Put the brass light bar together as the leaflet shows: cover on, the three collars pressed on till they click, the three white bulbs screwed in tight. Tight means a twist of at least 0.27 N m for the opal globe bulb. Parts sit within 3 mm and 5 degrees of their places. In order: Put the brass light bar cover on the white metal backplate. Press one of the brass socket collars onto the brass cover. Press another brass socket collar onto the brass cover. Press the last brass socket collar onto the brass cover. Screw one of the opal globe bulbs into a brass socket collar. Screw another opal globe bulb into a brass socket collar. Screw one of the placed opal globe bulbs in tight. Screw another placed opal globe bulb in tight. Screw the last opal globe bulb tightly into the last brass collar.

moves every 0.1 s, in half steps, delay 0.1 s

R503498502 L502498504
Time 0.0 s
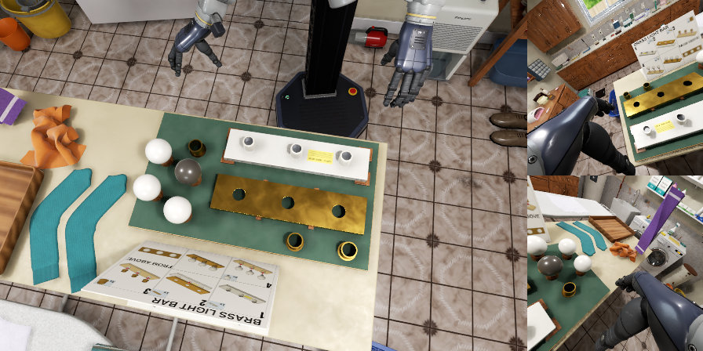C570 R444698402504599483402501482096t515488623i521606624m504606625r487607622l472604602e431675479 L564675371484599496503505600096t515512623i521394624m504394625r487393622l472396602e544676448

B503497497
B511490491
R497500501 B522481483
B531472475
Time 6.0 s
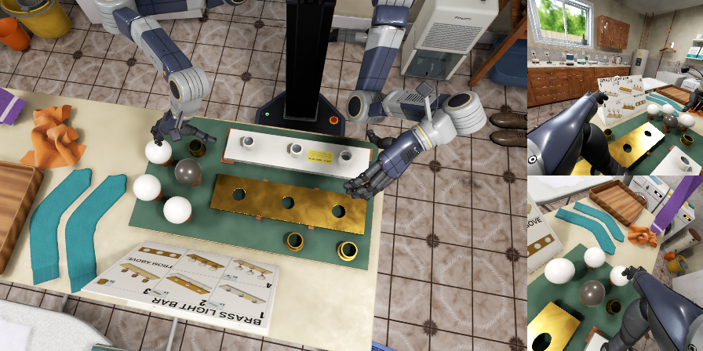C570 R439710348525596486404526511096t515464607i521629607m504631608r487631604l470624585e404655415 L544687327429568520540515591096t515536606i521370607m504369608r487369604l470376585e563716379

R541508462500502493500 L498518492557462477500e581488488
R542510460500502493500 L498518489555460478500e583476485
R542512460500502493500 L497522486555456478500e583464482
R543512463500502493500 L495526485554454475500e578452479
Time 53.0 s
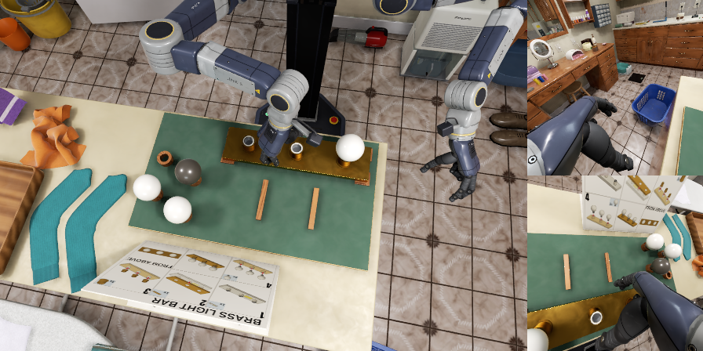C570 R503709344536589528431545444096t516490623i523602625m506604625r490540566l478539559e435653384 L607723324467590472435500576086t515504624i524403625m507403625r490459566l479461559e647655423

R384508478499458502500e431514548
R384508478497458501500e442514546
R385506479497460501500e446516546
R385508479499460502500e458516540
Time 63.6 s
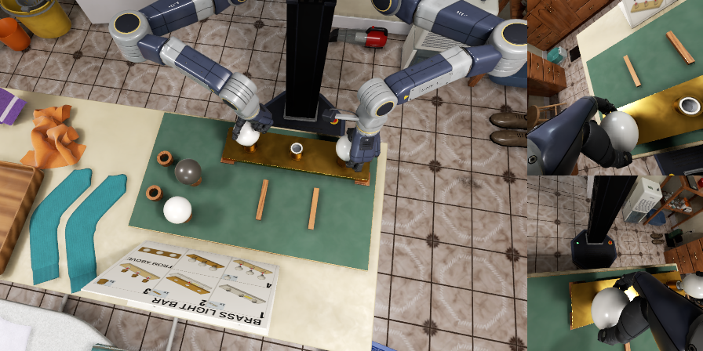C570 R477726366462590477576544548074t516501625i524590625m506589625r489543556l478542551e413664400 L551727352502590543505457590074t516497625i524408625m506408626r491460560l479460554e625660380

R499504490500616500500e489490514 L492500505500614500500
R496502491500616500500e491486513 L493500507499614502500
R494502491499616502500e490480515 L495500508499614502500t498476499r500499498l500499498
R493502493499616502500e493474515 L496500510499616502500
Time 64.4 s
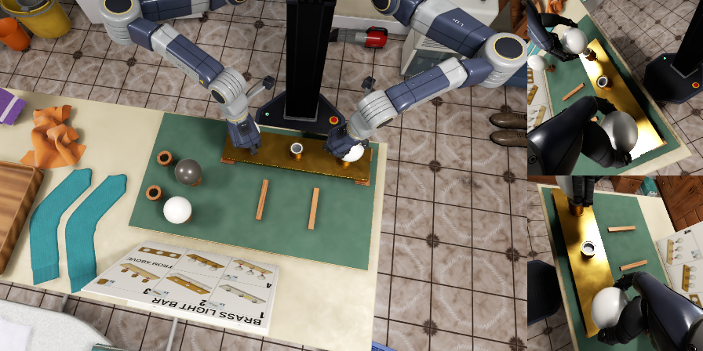C570 R476727365484590541534544417074t516501625i524589625m506589625r489543556l478542551e409655406 L550727352541591491588458479074t515496625i524408625m506408626r490458556l478458551e623667378

R488504504501616503500e501502498 L506500509500614500500
R490504505501616503500 L507500507500614500500
R490502508502616501500t500525499i499488500 L507500504502614501500
R491502511502616501500e509492489 L508500503502614501500e488500490
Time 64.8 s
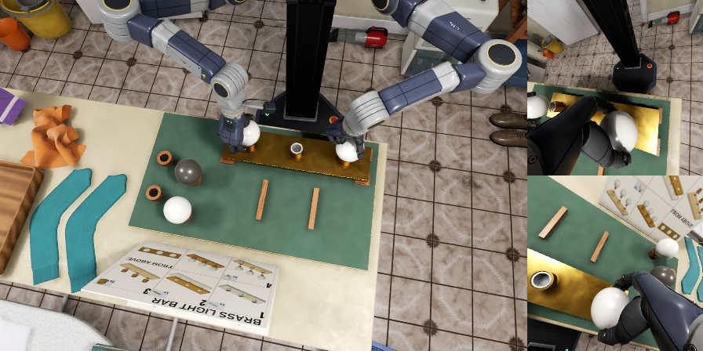C570 R475727365522590538458544421074t516501624i524589625m506589625r489543556l478542551e409654408 L550727353519591462541458419074t514496625i524408625m506408626r490457556l478458551e619670375

R495502511502614501500e511490486 L509500501500614500500e491490492
R497502512502614501500e514492483 L510500499500614500500e492490495
R497502512502608501500e514496483 L508498498501606498500e495492497
R499502509502568501500 L503498499501566498500
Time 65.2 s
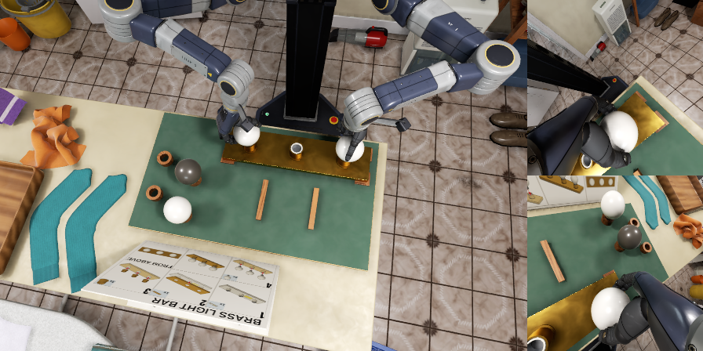C570 R475727365544590508413544481074t514501624i524589625m507589625r489543556l478542551e411652405 L551727353483591461465458416074t514496625i524408625m506408626r490457556l478458551e618669374

L502498501501524498500
Rt503526500
hold
Rt503519500i499491500m500492499 L499498502500498500500t501482500i499510501m500510499
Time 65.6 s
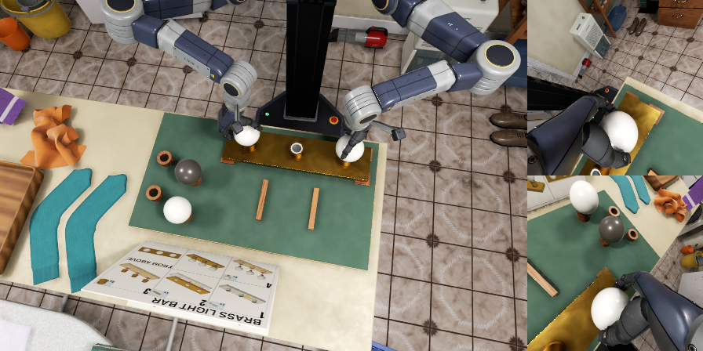C570 R475727366544590500410544498074t514500624i524589625m507589625r489543556l478542551e412652404 L551727353476591465449458425074t514496625i524408625m506408626r490457556l478458551e618668374

Rt501507500i499497500m500497500 Lt500494500i500503500m500503500
R501502503500498500500t499499500i500501500m500501500 L499498502500496500500t500501500i500499500m500499500
R501502503500494500500t499498500i500502500m500502500 L499498502501492498500t500502500i500498500m500498500
R500502500501484498500t499497500i500504500m500504500 L499500502501484498500t500503500i500497500m500497500
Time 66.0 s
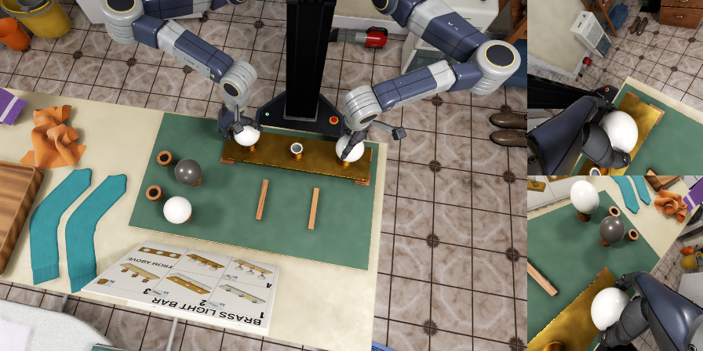C570 R475727366544590501410544497077t515498624i524590625m506590625r489543556l478542551e412652404 L551727352477591465451458424077t513498624i524406625m506406626r490457556l478458551e618668374

R502500497501446498500t500497500i500504500m500505500 L497500505500446500500t501504500i500496500m500496500e498504499
R504498493500404500500t500491499i500511500m500511500r500499502l501498503e492502509 L492498505500404500500t501509500i499493500m500492500r500500503l500501504
R504498493499386502500t501494500r500498506l501497504e491502511 L493498503500386500500t501508500m500494500r500501504l500501503
R506498494497384501500t501497500r500499504l500499504e491508511 L493500503500384500500r500502507l501502506
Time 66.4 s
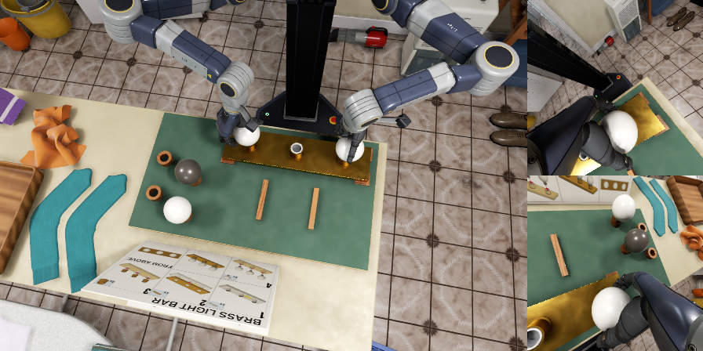C570 R475727365538589523424545453093t514491624i524599625m507599625r490542557l478541552e411653405 L550727352498591458495458409091t514505625i524399625m507399626r490457557l478459553e617669374

R509498496498384499500l501498504e488512511 L493500500500384500500r500501504l500501503
R508498498500384500500r501498503e491516506 L494498498500384500500r500499503l500500503
R509498501500384500500t500501500r501498504l501499503 L495500497500384500500t500501500r500500502l500500502
R510498504498384499500e494522501 L496500495500384500500e519494512
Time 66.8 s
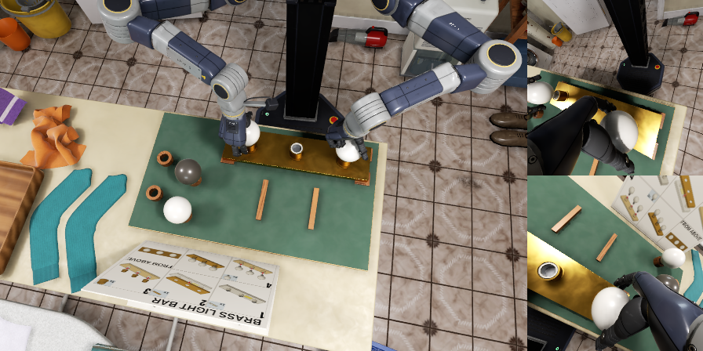C570 R475727365506590544489545411096t515491624i524603625m507602625r490540562l479538557e409655407 L550727352532591472567458439095t515508624i524398625m507398626r490458563l478460557e620670376

R508498505498384499500r500500502e500520496 L498498496500384500500
R507498507497384501500l500500502e504526490 L500498496500384500500r500500502l501500501
R508500510498382499500r499501501e505526489 L500500496500384500500r500500502
R506500509498382499500e505522489 L502500497500384500500r500501501
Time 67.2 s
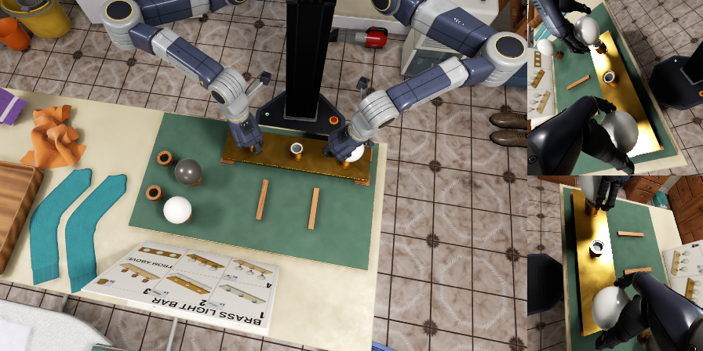C570 R476727365470590532562544435096t515491624i524602625m507602625r490540565l479539559e408660407 L550727352542591508589458514096t515509624i524398625m507398626r490459565l479461559e623667379

R504498509498384499500e510522485 L505498496498384499500r500501501
R501498510500384500500e511520483 L505498496500384500500
R500498512500384500500e511520483 L507498497500384500500
R498498511500384500500e510516485 L507498500500384500500
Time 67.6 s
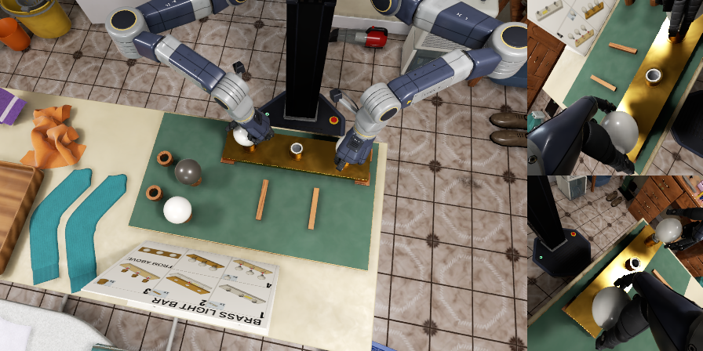C570 R476727366457590496590543508096t515491624i524602625m507602625r490540566l478539560e410664404 L551727352521590538545457578096t515509624i524398625m507398626r490460566l479460559e626663381

R495500508500384500500e514512483 L506500502500384500500
R495500508501384498500e511504486 L508500503500382500500
R493498507501384498500e510500488 L507498504501382498500
R491498506500384500500e509500489 L506500506501384498500
